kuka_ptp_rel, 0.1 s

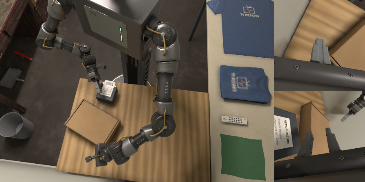R joints 30 31 -125 112 60 -19 -57, 304 -22 156, 59 73 -34, 36 14 92, 30. L joints 56 30 -70 68 -49 -12 57, 652 182 156, 32 -42 -85, -79 -61 0, 0. Torso joints 931. Base. Camera 597 419 1295, -34 -19 -92, -50 86 1

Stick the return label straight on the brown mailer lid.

R: PTP_REL {A1 0.44, A2 -0.04, A3 0.10, A4 -0.33, A5 -0.51, A6 -0.25, A7 0.88}
L: PTP_REL {A1 0.25, A2 -0.64, A3 -0.20, A4 -1.73, A5 0.05, A6 0.77, A7 -0.65}
SET_base({forward -24.6, left 0.2, turn_left -1.21})
